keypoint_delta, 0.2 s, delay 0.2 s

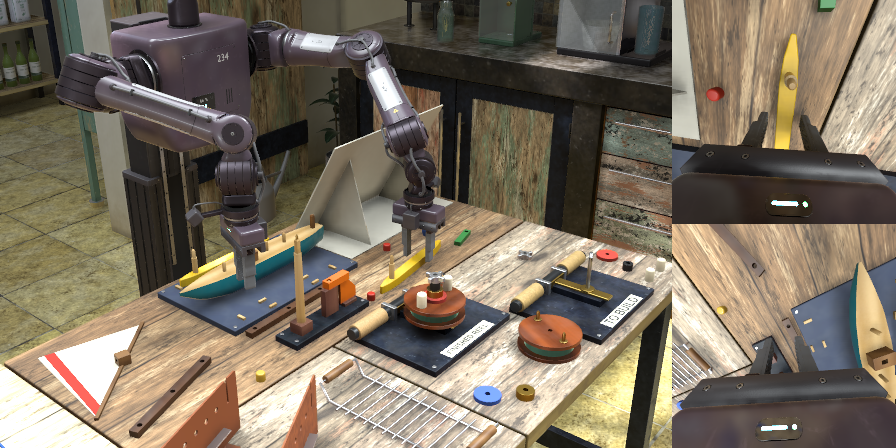R -192 743 1381, 0 100 0, -46 0 89, 30. L 164 849 1677, 0 100 0, 83 0 -56, 45. Base. Camera 1677, -1 42 91, 100 3 0

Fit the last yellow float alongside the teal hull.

R500500500 L500511500500499500500499500
